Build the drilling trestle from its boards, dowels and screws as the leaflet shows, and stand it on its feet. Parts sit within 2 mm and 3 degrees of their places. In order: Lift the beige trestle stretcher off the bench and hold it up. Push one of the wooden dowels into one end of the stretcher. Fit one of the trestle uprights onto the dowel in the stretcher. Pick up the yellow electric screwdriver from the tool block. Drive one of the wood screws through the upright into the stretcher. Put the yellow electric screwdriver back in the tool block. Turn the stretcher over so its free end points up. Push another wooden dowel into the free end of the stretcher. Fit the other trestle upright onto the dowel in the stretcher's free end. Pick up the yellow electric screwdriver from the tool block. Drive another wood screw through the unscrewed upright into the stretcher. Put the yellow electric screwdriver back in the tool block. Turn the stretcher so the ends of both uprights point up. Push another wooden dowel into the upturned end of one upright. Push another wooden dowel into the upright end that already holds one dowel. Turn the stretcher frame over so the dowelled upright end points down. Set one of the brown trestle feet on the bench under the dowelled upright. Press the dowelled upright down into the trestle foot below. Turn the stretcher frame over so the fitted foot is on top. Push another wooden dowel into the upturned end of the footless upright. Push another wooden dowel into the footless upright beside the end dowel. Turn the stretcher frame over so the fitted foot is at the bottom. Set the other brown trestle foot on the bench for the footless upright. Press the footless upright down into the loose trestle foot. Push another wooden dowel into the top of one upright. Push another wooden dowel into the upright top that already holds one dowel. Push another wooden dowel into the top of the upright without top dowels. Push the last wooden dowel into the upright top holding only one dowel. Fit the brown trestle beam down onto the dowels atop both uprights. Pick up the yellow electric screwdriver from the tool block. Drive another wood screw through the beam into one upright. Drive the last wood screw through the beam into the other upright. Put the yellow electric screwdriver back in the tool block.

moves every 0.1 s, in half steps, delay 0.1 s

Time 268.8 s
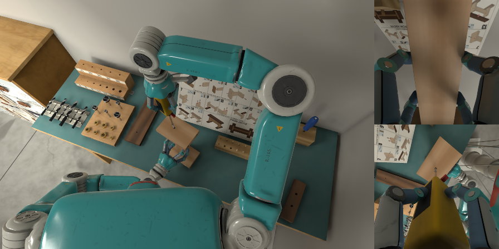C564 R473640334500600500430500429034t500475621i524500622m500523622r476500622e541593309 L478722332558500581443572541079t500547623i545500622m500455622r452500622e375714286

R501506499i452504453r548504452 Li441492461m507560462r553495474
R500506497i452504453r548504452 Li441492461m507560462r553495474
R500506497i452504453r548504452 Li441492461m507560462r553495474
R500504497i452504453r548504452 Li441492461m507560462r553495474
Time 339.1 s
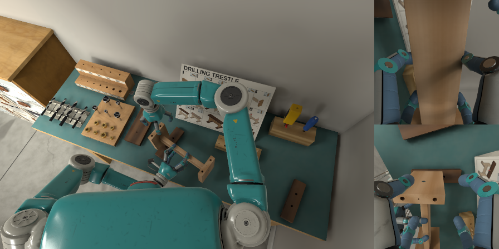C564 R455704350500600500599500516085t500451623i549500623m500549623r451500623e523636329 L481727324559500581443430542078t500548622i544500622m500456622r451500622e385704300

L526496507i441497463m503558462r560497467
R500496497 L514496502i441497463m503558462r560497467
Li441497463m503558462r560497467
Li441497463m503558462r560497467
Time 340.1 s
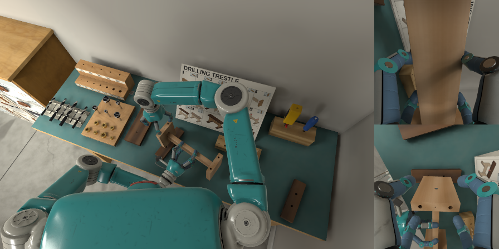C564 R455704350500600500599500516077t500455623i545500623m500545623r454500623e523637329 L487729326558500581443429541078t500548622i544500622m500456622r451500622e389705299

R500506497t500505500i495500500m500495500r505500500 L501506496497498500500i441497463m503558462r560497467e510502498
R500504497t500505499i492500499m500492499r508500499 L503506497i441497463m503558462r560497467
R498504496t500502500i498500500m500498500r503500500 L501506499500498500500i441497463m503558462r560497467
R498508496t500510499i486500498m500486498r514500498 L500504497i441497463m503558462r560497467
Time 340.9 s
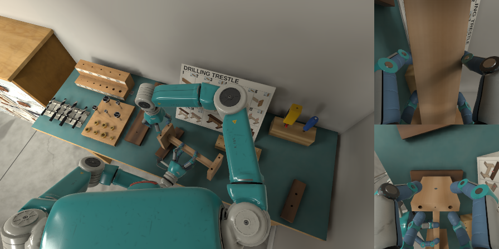C564 R455708349500600500599500516061t500462623i536500623m500536623r464500623e523639330 L487732326557501582442429541078t500548622i544500622m500456622r451500622e391706298

R500508497 Li441497463m503558462r560497467
R500506497 Li441497463m503558462r560497467
R500506497 Li441497463m503558462r560497467
R500508497 Li441497463m503558462r560497467
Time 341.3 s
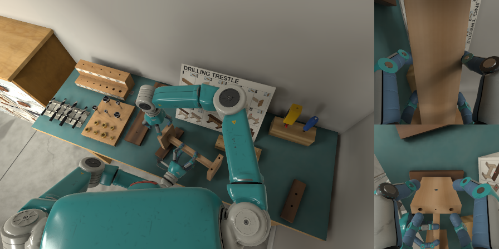C564 R455710349500600500599500516066t500460623i539500624m500540623r461500623e523640330 L487733326557501582443429541078t500548622i544500622m500456622r451500622e391706298

R500508497 Li441497463m503558462r560497467
R500508497 Li441497463m503558462r560497467
R499508499 L500498497i441497463m503558462r560497467
R500506500 Li441497463m503558462r560497467
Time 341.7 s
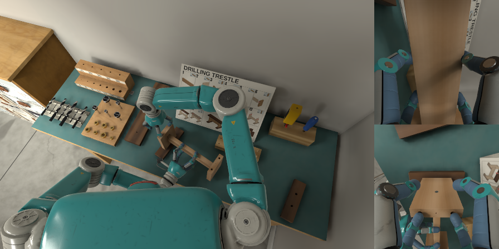C564 R455713349500600500599500516066t500460623i539500624m500540623r461500623e522642330 L487733326557501582443429541078t500548622i544500622m500456622r451500622e391706298

R501508499r499500500 L500500497t500455483i441497463m503558462r560497467
R501510499 L500502497i441497463m503558462r560497467
R501512499 Li441497463m503558462r560497467
R501514499m500502501r498500500 L500502497i441497463m503558462r560497467
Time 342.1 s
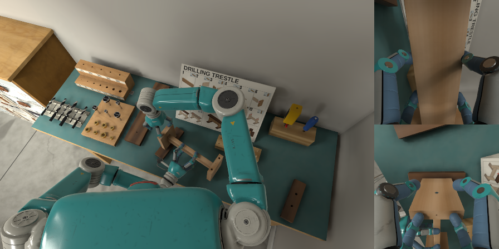C564 R455714349500600500599500515065t500460623i539500624m500538622r462500623e522642330 L487734326557501582443429541078t500548622i544500622m500457622r451500622e391706298

R501518499r497500501 Li441497463m503558462r560497467
R500520497m500503502r497500501 L500502497i441497463m503558462r560497467
R500522497m500504502r496500501 Li441497463m503558462r560497467
R501526499 Li441497463m503558462r560497467
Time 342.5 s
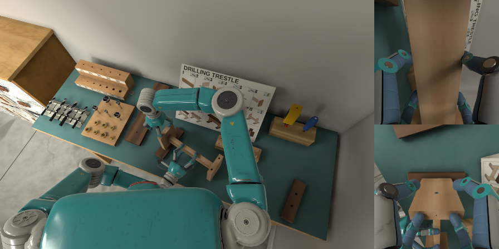C564 R455715349501600500599499516064t500460623i539500624m500538622r462500622e521643330 L487734326557501582443429541078t500548622i544500622m500457622r451500622e391707297

R501528499m500505502 Li441497463m503557462r560497468
R501532496r495500502 Li441497463m503557462r560497468
R501534496m500506502 Li441497463m503557462r560497468
R501538496r494500503 Li441497463m503557462r560497468
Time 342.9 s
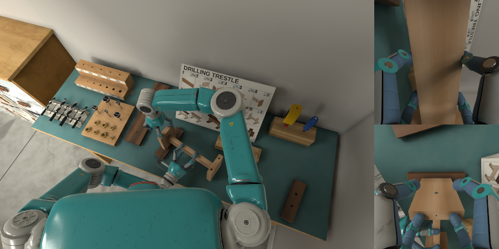C564 R455715349502600500599498516064t500460623i539500624m500538622r462500622e521643330 L487735326557502582443429541078t500548622i544500622m500457622r451500622e391707297

R501542496m500507503 Li441497463m503557462r560497468
R500498500500500500500r493500503 L500496500500500500500i440497463m503557462r560497468
R501498499501500501500m500508503 Li440497463m503557462r560497468
Rr493500502 L499496501i441497463m503558462r559497468
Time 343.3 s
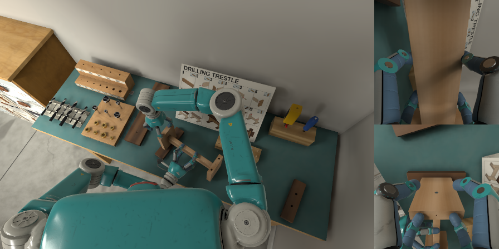C564 R455715349503600498599497516065t500460623i539500624m500539623r461500623e520643330 L487735326557502582443429541078t500548622i544500622m500456622r451500622e391707297

Li441497463m503558462r560497468
Li441497463m503558462r559497468
Li441497463m503558462r559497468
R501506496502500504500t500504500i495500500m500497500r503500500 Li441497463m503558462r559497468
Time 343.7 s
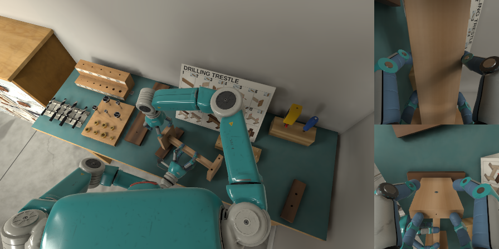C564 R455714349502600499599498516066t500460623i539500624m500539624r461500624e521643330 L487735326557502582443429541078t500548622i544500622m500457622r451500622e391707297

R501500496t500512500i488500500m500487500r513500500 Li441497463m503558462r559497468
R501494496t500512500i487500500m500487499r513500499 Li441497463m503558462r559497468
R500480497t500512500i487500500m500492499r511500499 Li441497463m503558462r559497468
R503470497t500513500i487500500m500498498r502500498 Li441497463m503558462r559497468
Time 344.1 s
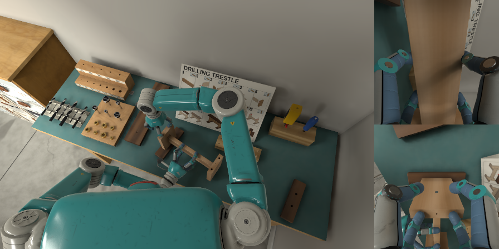C564 R455714349500600500599500516054t500469623i531500624m500537625r463500625e522643330 L487735326557502582443429541078t500548622i544500622m500456622r451500622e391707297

R515468498t500505499i495500498m500490497r509500497 Li441497463m503558462r559497468
R531480496500498500500t500511495i483500492m500479493r519500493 Li441497463m503558462r559497468
R544494494500496500500t500504500i496500500m500496500r504500500 Li441497463m503558462r559497468
R552504493500496500500t500503501m500493501r508500501 Li441497463m503558462r559497468
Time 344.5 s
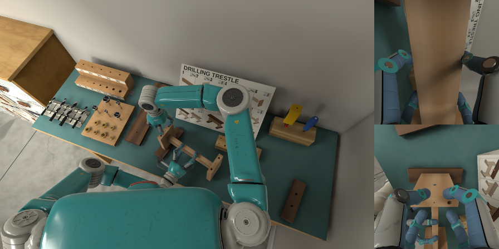C564 R459709349500600500599500517028t500482621i516500620m500523621r477500621e529639330 L487735326557502582443429541078t500548622i544500622m500456622r451500622e391707297

R563510493500494500500i502500504m500501503r499500503 Li441497463m503558462r559497468
R575512492500494500500t500500501m500497501r502500501 Li441497463m503558462r559497468
R584516490499494501500m500495500r505500500 L501490499i441497463m503558462r559497468
R593518490499492501500t500504498i493500497m500494498r506500498 L501482499i441497463m503558462r559497468
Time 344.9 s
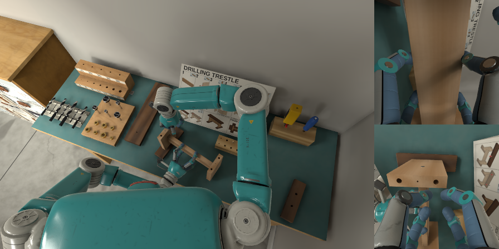C564 R474712348500600500598500521025t500483623i517500624m500521623r479500623e544640328 L487735326557502582443429541078t500548622i544500622m500456622r451500622e391707297

R599518490500492500500t500514493i480500489m500481490r520500490 L501462499i440497463m503558462r559497468
R601518489501492501500t500502499i497500498m500497499r503500499 L500442497501502499500i440497463m503558462r559496468
R600518488500492500500t500496502i506500502m500502502r498500502 L500420497504504498500i440497463m503558461r559496468
R600520488500492500500e577496459 L500406497504504496500i440497463m503558461r559496468e487466532
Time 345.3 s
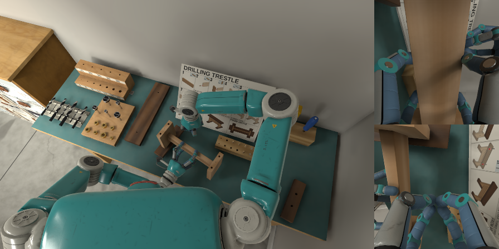C564 R496717346499600501596501527008t500490620i507500619m500511619r490500619e564640321 L487726326558502582443430542078t500548622i544500623m500456622r451500622e388703301

R599522490500492500500 L499408499498504487500i440497463m503558461r559496468e489470527
R599524490500492500500 L499420499492504479500i440497463m503558462r559496468e489482515
R596528490500492500500 L500450497486502477500i440497463m503558461r559496468e490498502
R593534490500492500500 L500474497483502474500i440497463m504558461r559496468e494510492
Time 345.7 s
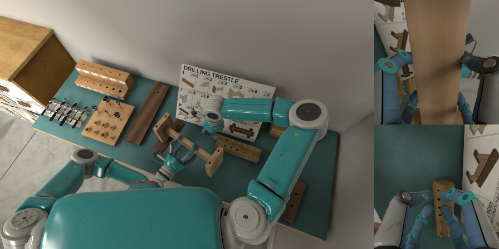C564 R518722344498600500594501533020t500483623i516500623m500517623r484500623e579640310 L487708326560498580436438546078t500548622i544500623m500457622r451500622e386699305

R583534489500494500500 L500486497482500473500i440497463m504558461r559496468e494514486
R570530491500494500500 L500486497479500470500i440497463m504558461r559496468e495516485
R548520495 L500492497470502456500i440497463m504557461r559496468e492526476
R530512497500498500500 L500496497460502442500i440497463m504558461r559496468e490536464
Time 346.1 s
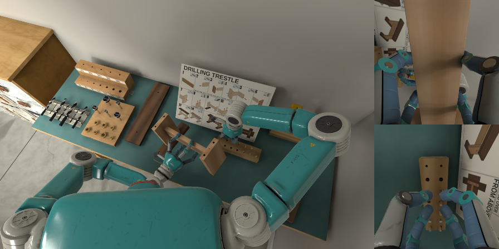C564 R535730342498600500593502538020t500483623i517500623m500517623r484500623e587642302 L487706326560498580425463555078t500548622i544500623m500457622r451500622e384704301

R514504496 L500496497455502437500i440497463m504557461r559496468
L500496497453502436500i440497463m504557461r559496468
L500496497452502434500i440497462m504557461r559496468
R499496499 L500496497452502434500i440497462m504557461r559496468e498532455
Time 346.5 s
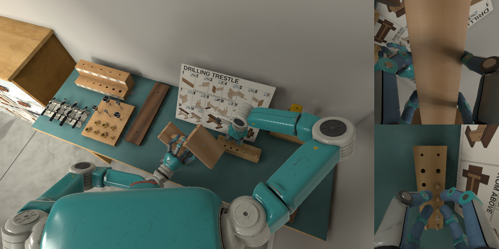C564 R538731342498600500592502538020t500483623i517500623m500517623r484500623e588642301 L487706326560498580421515560078t500548622i544500623m500457622r451500622e383710293

L501496496453502436500i440497462m504557461r559496468
L501496496453502436500i440497463m504557461r559496468
L500494497452502434500i440497462m504557461r559496468e505530450
L498494496452502434500i440497462m504557461r559496468
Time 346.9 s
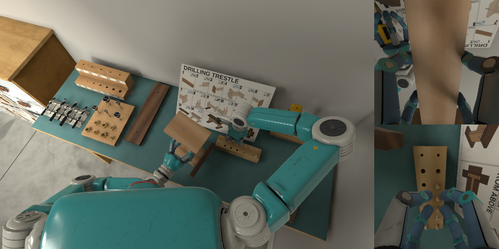C564 R538731342498600500592502538020t500483623i517500623m500517623r484500623e587642302 L487706326560498580444570544078t500548622i544500623m500457622r451500622e383717282

L500496497452502434500i440497462m504557461r559496468
L501496496452502434500i440497462m504557461r559496468e513524447
L501496496452502434500i440497462m504557461r559496468
L500494497452502434500i440497463m504557462r559496469
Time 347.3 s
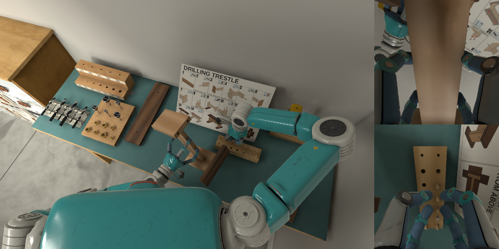C564 R538731342498600500592502538020t500483623i517500623m500517623r484500623e587642302 L487706326560498580487598512078t500548622i544500623m500457622r451500622e385723270

L500496497452500434500i440497463m504557462r559496469
L500496497455500437500i440497463m504557462r559496469e524514444
L500500497465502452500i440497462m504557461r559496468
L500506497477502469500i440497463m504557462r559496469
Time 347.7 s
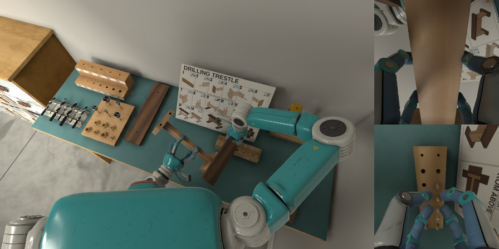C564 R538731342498600500593502538020t500483623i517500623m500517623r484500623e587642302 L487706326560498580539588473078t500548622i544500623m500457622r451500622e390728256

L500510497482500475500i440497463m504557462r559496469
L500510497483500477500i440497463m504557462r559496469
L503530497486500479500i440497463m504557462r559496469
L500556497489500485500i440497463m504557462r559496469
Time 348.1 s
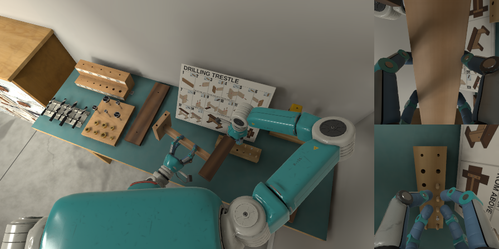C564 R538731342498600500593502538020t500483623i517500623m500517623r484500623e588642302 L487710326560498580554575462078t500548622i544500623m500457622r451500622e393728247

L500572497494502492500i440497463m504557462r559496469e524500441
L501576496i440497463m504557462r559496469e543494431
L503568494499500499500i440497463m504557462r559496469e551488435
L504554493497500500500i440497463m504557462r559496469e509498490
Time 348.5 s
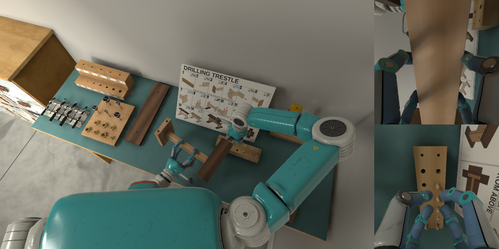C564 R538731342498600500593502538020t500483623i517500623m500517623r484500623e587642302 L486726326560498580558570459078t500548622i544500623m500457622r451500622e402727233

L501540496i440497463m504557462r559496469e471506535
L496530502i440497463m504557462r559496469e468506541
L497518500i441497463m504557462r559496469e480502528
L500506497i441497463m504557462r559496469e491502513
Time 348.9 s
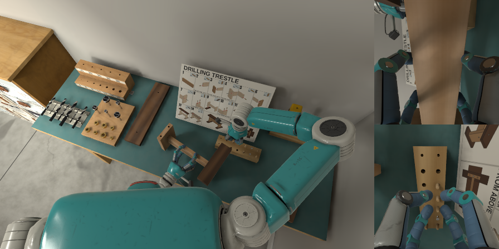C564 R538731342498600500592502538020t500483623i517500623m500517623r484500623e587642302 L486735326560498580558570458078t500548622i544500623m500457622r451500622e397728239

Li441497463m504557462r559496469e497500503
Li441497463m504557462r559496469
Li441497463m504557462r559496469
Li441497463m504557462r559496469
Li441497463m504557462r559496469
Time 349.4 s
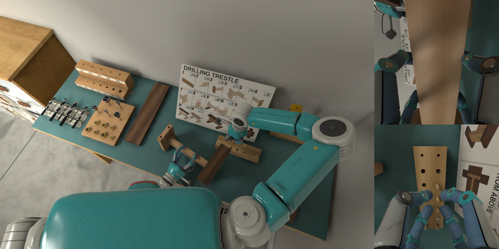C564 R538731342498600500593502538020t500483623i517500623m500517623r484500623e587642302 L486736326560498580558570458078t500548622i544500623m500457622r451500622e396728241

L501494499i441497463m504557462r559496469
Li441497463m504557462r559496469
L501494499i441497463m504557462r559496469
Lt500456484i441497463m504557462r558496469
Li441497463m504557462r558496469
Li441497463m504557462r558496469
R500504500 Li441497463m504557462r558496469
R500516500 Li441497463m504557462r558496469
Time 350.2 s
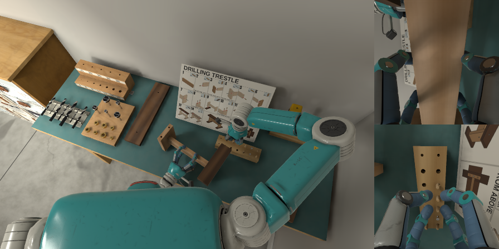C564 R538731342498600500593502538020t500483623i517500623m500517623r484500623e587642302 L487736326560498580558570458078t500548622i544500623m500457622r451500622e396728240

R501530501500500497500 Li441497463m504557462r558496469
R501542501 Li441497463m504557462r558496469
R500544500 Li441497463m504557462r558496469
R500536500500502500500 Li441497463m504557462r558496469
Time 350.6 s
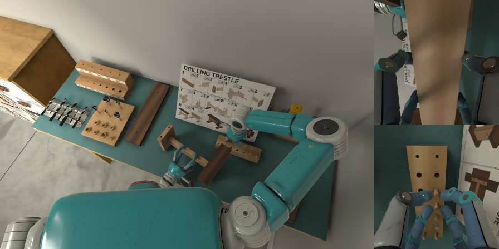C564 R538740342499600500593501538020t500483623i517500623m500517623r484500623e586647304 L487736326560498580558570458078t500548622i544500623m500457622r451500622e396728240

R500526500 Li441497463m504557462r558496469
R499514499 Li441497463m504557462r558496469
R500506497 Li441497463m504557462r558496469
Li441497463m504557462r558496469
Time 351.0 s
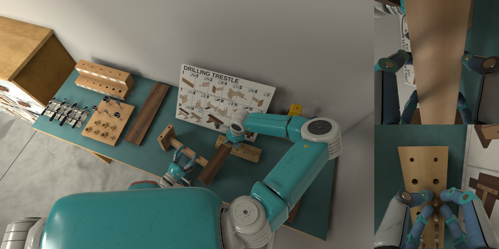C564 R538745343499600500593501537020t500483623i517500623m500517623r484500623e585650305 L487736326560498580558570458078t500548622i544500623m500457622r451500622e396728240

Li441496463m504557462r558496469
Li441496463m504557462r558496469
Rt500501500m500499500 Li441496463m504557462r558496469
Rt500505500i496500500m500495500r505500500 Li441496463m504557462r558496469
Li441496463m504557462r558496469
Rt500505500i495500500m500495500 Li441496463m504557461r558496469
Rt500505500i495500500m500495500r505500500 Li441496463m504557461r558496469
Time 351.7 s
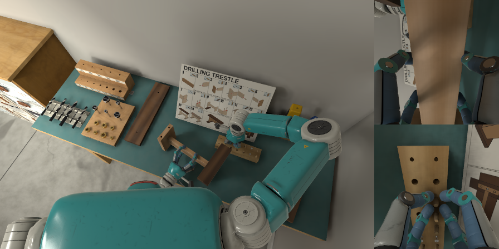C564 R538745342499600500593501537013t500487623i514500623m500513623r487500623e585650305 L487736326560498580558570458078t500548622i544500623m500457622r451500622e396728240

Rt500505500i495500500m500495500r505500500 Li441496463m504557461r558496469
Rt500505500i495500500m500495500r505500500 Li441496463m504557461r558496469
Ri495500500r506500500 Li441496463m504557461r558496469
Rt500502499i498500499m500498499r502500499 Li441496463m504557461r558496469
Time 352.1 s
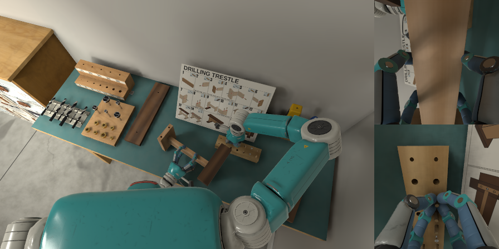C564 R538745342499600500593501537005t500491624i510500624m500510624r491500624e585650305 L487736326560498580558570458078t500548622i544500623m500457622r451500622e396728240

Rt500510494i487500492m500485491r514500491 Li441496463m504557461r558496469
Rt500518487i476500482m500474481r525500481 Li440496463m504557461r558496469
Rt500522483i470500475m500469474r531500474 Li440496463m504557461r558496469
Rt500521484i471500477m500469475r529500476 Li440496463m504557461r558496469
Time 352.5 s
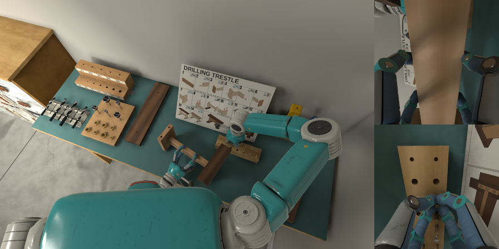C564 R538745342499600500593501537002t500494622i508500622m500509623r493500623e585650305 L487736326560498580558570458078t500548622i544500623m500457622r451500622e396728240

Rt500520486i472500478 Li440496463m504557461r558496469
Rm500470476 Li440496463m504557461r558496469
R500494500 Li440496463m504557461r558496469
R500488500 Li440496463m504557461r558496469
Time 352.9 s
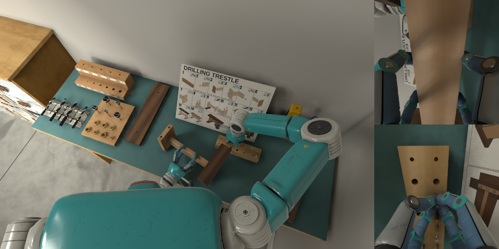C564 R538745342499600500593501537001t500494622i507500622m500509623r493500622e585650305 L487736326560498580558570458078t500548622i544500623m500457622r451500622e396728240

R499476499m500469475 Li440496463m504557461r558496469
R499464499 Li440496463m504557461r558496469
R501452499 Li440496463m504557461r558496469
R501440499 Li440496463m504557461r558496469
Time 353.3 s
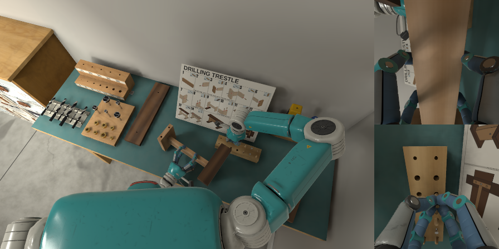C564 R538738343499600500593501537001t500494622i507500622m500509623r493500622e586646303 L487736326560498580558570458078t500548622i544500623m500457622r451500622e396728240

R483442506 Li440496463m504557461r558496469
R460454520499504499500 Li440496463m504557461r558496469
R445462531499506499500 Li440496463m504557461r558496469
R441464533500506500500 Li440496463m504557461r558496469
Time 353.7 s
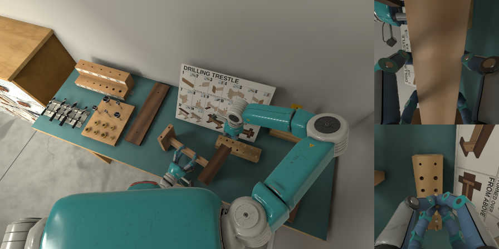C564 R532728346500600500593500536001t500494622i507500622m500509623r493500622e585642305 L487736326560498580558570458078t500548622i544500623m500457622r451500622e396728240

R435456533500506500500e452482541 Li440496463m504557461r558496469
R427446533501506499500e445476542 Li440496463m504557461r558496469
R414446532501506499500 Li440496463m504557461r558496469
R405454527500508500500 Li440496463m504557461r558496469
